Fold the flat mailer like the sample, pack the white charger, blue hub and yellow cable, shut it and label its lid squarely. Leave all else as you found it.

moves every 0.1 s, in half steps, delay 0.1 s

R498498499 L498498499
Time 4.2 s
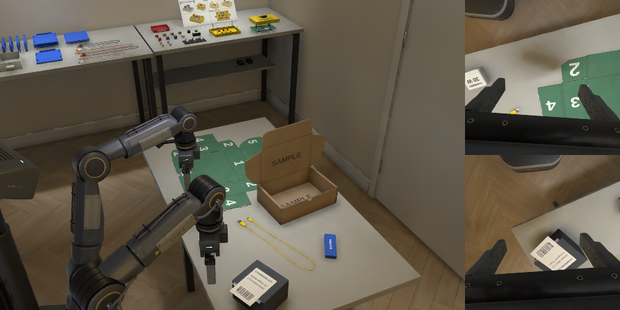C533 R483720464500600500494500600110e426688417 L459731572500600500494500600110e395685529

R498496499 L498496499
R498490499e500492500 L498490499e500492500
R498482496e498480499 L498480496e500482500
R498474496e498472499 L498472496e500472500
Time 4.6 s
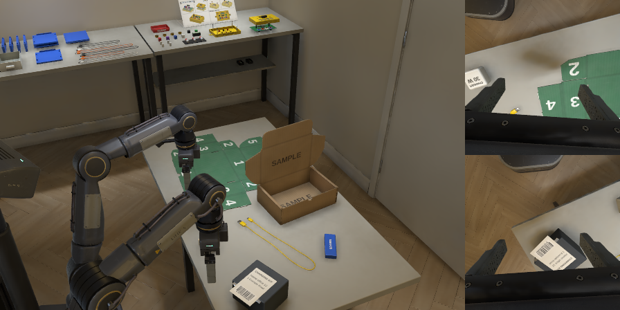C533 R483718464500600500494500600110e426686417 L459729572500600500494500600110e395683529

R498466499e500466500 L499466497e500466500
R498458499e502460501 L498458499e502460501
R498452499e503458502 L498450499e502458501
R497444498e504460505 L498442499e504458501
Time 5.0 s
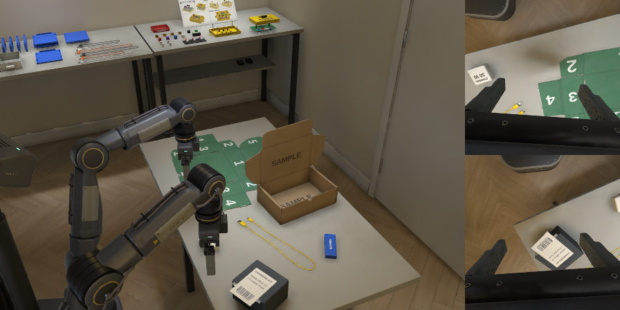C533 R483710464500600500494500600110e426678417 L459720572500600500494500600110e395675530

R498446496e504460505 L498446499e503458499
R498454496e502460501 L498454496e502458501
R498460499e502460501 L498458496e500460500
R498456499e502460501 L498456499e500458500
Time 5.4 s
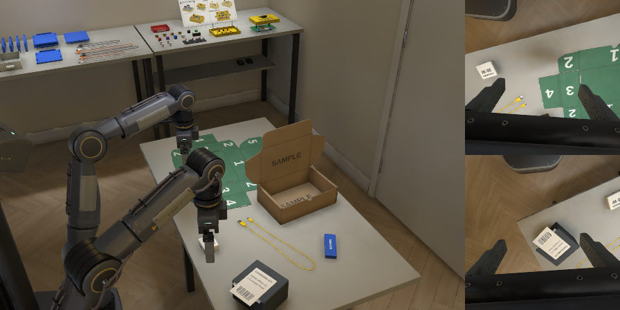C533 R483700464500600500494500600110e427670418 L459710572500600500494500600110e395666530

R498458499e500458500 L498458499e500458500
R499458497e500458500 L499458497e500458500
R498456496e500458500 L498454496e500458500
R497456498e500458500 L497456498e500458500
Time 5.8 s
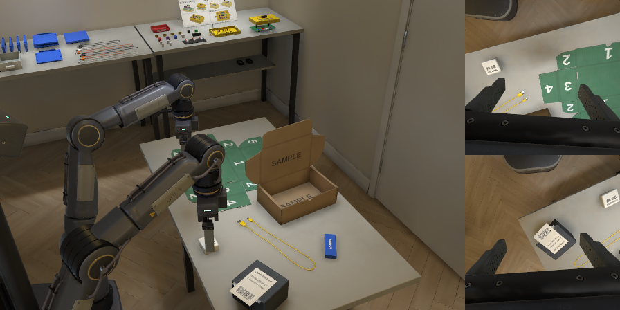C533 R483690464500600500494500600110e427660418 L459701572500600500494500600110e395657530

R497456498e502458501 L497456498e502458501
R498458499e502458501 L498456499e503458499
R499456497e502458501 L499454497e503458499
R498456496e500458500 L499456497e500458500
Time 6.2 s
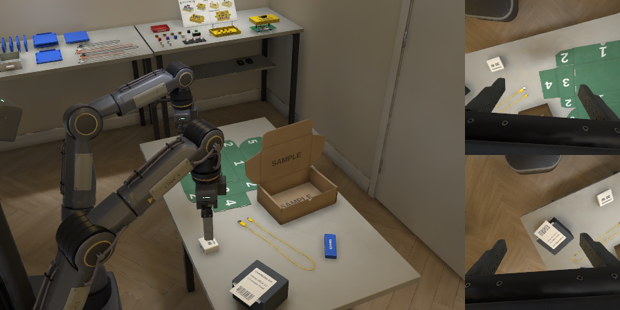C533 R483681464500600500494500600110e427651418 L459692572500600500494500600110e395648529

R498456496e500458500 L497456498e500458500
R497458498e500458500 L497458498e500458500
R498456499e502458501 L498456496e502458501
R498456499e502458501 L499454497e502458501
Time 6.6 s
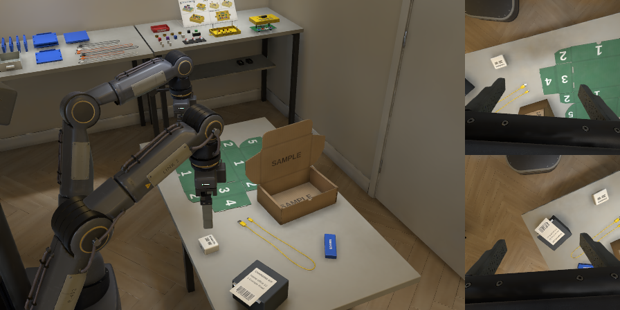C533 R483672464500600500494500600110e427642417 L459683572500600500494500600110e395638529

R498458496e502458501 L498456499e502458501
R498458496e500458500 L497458498e500458500
R497456498e500458500 L497456498e500458500
R497454498e501458503 L498454496e502458501
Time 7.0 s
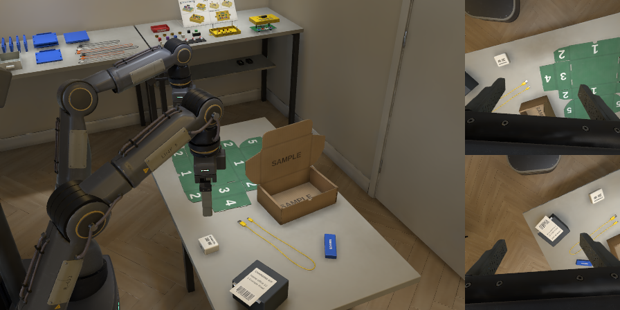C533 R483663464500600500494500600110e427633417 L459674572500600500494500600110e395629529

R497454498e501458503 L499454497e503458499
R498458499e502460501 L498456499e503458499
R498458499e502460501 L497456498e502458501
R498460496e500458500 L497458498e500458500
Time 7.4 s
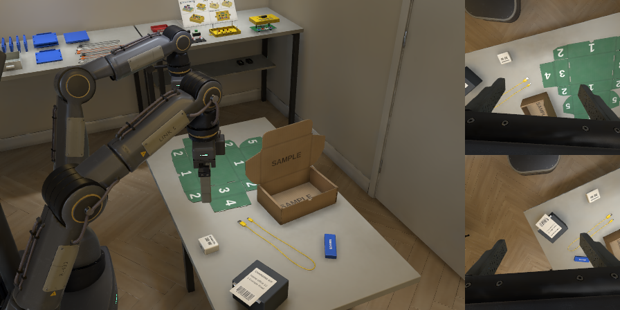C533 R483654464500600500494500600110e427624418 L459664573500600500494500600110e395620529

R498464496e498456496 L498464496e500458500
R498472496e498460496 L498472496e498462499
R498484496e499476497 L497482498e500476500
R497490498 L498490499
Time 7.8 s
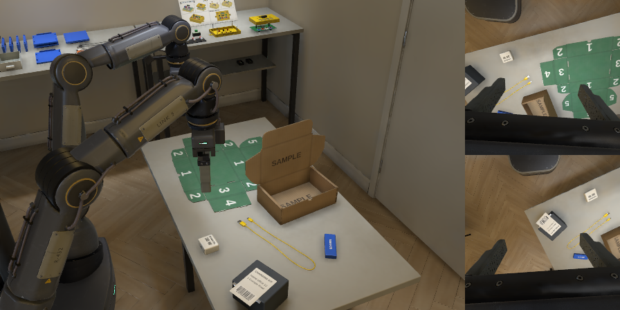C533 R483648464500600500494500600110e426616417 L459659572500600500494500600110e395612529

hold
hold
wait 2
B500503501
B500508502
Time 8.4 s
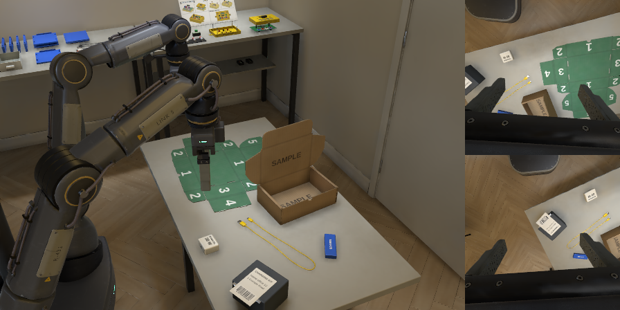C533 R483648464500600500494500600110e426616417 L459659573500600500494500600110e395612530

B499515503
B498522505
B498529506
B498535508
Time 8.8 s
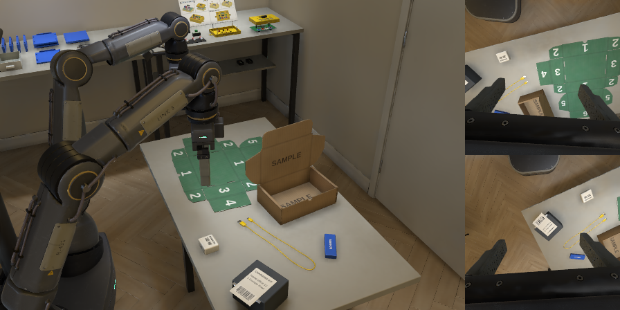C533 R482648472500600500493500600110e425616427 L457659581500600500493500600110e392612539

B498541509
B497547510
B497551511
R497498501 B496556513
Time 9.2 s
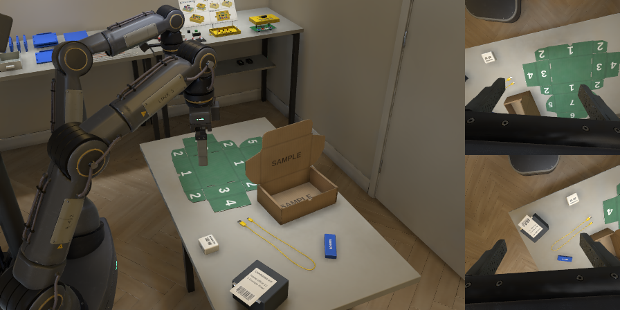C533 R479648494500600500490500600110e424616448 L451659601500600500490500600110e387612559

B496560514
B496565515
B496567515
B495570515
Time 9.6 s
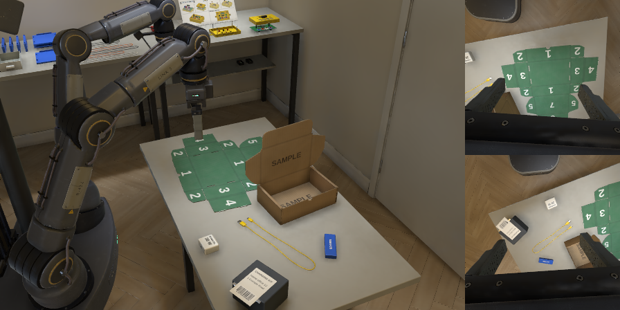C533 R473648525500600500486500599110e420616477 L440659631500600500486500599110e379612587

B495571516
B495573517
B495574517
B495574516
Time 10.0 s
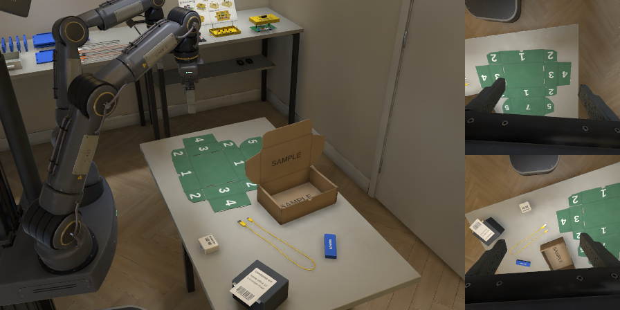C533 R465648560500600500481500598110e414616511 L427659664500600500481500598110e367612618

B496572516
B496572516
B495570516
B495567515
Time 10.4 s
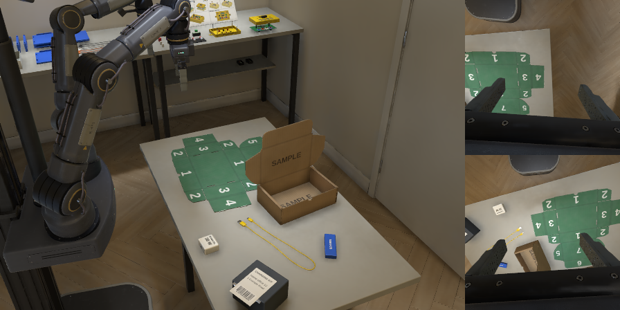C533 R456648595500600500476500597110e407616543 L413659698500600500477500597110e355612647

B496563514
B496559513
B496553512
B497550511
